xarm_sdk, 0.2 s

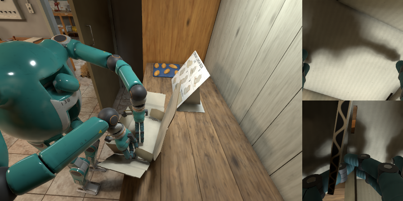R 511 -194 33, 33 1 -95, -1 100 1, 0, tips 0 -5 144, 12 -4 142, -12 7 146. L 511 -49 31, -1 1 -100, -20 98 1, 126, tips 0 75 146, 12 -74 147, -12 -74 147. Base. Camera 614 -509 599, -8 78 -62, 99 11 2
right.set_servo_cartesian([511.3, -194.4, 32.6, 179.6, 19.1, -179.8])
right.set_gripper_position(0)
right.move_thumb(0.0, -4.6, 143.8)
right.move_index(11.5, -3.9, 142.0)
right.move_middle(-11.5, 7.1, 145.5)
left.set_servo_cartesian([510.6, -49.3, 31.0, 179.5, -0.6, -168.4])
left.set_gripper_position(850)
left.move_thumb(0.0, 75.2, 145.6)
left.move_index(11.5, -74.2, 146.8)
left.move_middle(-11.5, -74.2, 146.7)
base.move(0.0, 0.0, 0.0)

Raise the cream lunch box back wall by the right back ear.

right.set_servo_cartesian([511.1, -194.4, 24.6, 179.7, 18.3, -179.9])
right.move_thumb(0.0, 13.3, 133.7)
right.move_index(11.5, -10.4, 137.7)
right.move_middle(-11.5, -10.8, 136.6)
left.set_servo_cartesian([510.6, -49.3, 28.1, 179.4, -0.8, -168.4])
left.move_thumb(0.0, 75.1, 145.7)
left.move_index(11.5, -73.4, 146.9)
left.move_middle(-11.5, -73.4, 146.3)
base.move(-0.1, 0.0, 0.0)
